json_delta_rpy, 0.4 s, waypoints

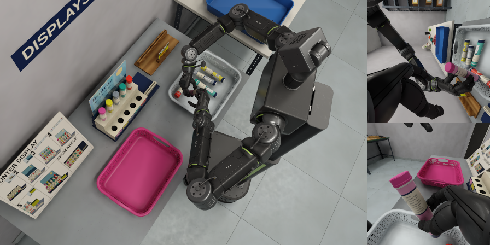R 376 -66 181, -59 13 -80, 33 94 -9, 22, tips 13 21 105, 20 55 106, 6 56 106, -9 35 47, -18 35 43. L 362 28 324, 65 -42 -63, 39 90 -20, 54, tips 13 -6 105, 20 -72 106, 5 -72 106, -8 -34 55, -18 -33 50. Base. Camera 390 704 1641, -1 -38 -93, -94 -31 14

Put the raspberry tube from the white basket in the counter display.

{"right": {"position": {"x": 3.9, "y": 4.7, "z": 18.1}, "rotation": {"roll": 0.1, "pitch": 8.4, "yaw": -3.5}, "grip": 0.09, "thumb": {"thumb_x": 4.0, "thumb_y": 28.0, "thumb_z": -11.0}, "index": {"index_x": -1.9, "index_y": -13.6, "index_z": -4.3}, "middle": {"middle_x": -0.9, "middle_y": -13.9, "middle_z": -5.3}, "ring": {"ring_x": -0.2, "ring_y": 0.2, "ring_z": -0.1}, "little": {"little_x": 0.4, "little_y": 0.0, "little_z": -0.1}}, "left": {"position": {"x": -21.4, "y": -49.4, "z": -14.7}, "rotation": {"roll": 8.1, "pitch": -5.9, "yaw": -15.6}, "thumb": {"thumb_x": 0.3, "thumb_y": 0.4, "thumb_z": -0.2}, "index": {"index_x": 0.0, "index_y": 0.1, "index_z": 0.0}, "middle": {"middle_x": 0.0, "middle_y": 0.5, "middle_z": 0.0}, "ring": {"ring_x": 0.0, "ring_y": -0.3, "ring_z": 0.2}, "little": {"little_x": 0.4, "little_y": -0.1, "little_z": -0.5}}, "base": {"forward": -0.1, "left": -0.1, "turn_left": 0.0}}
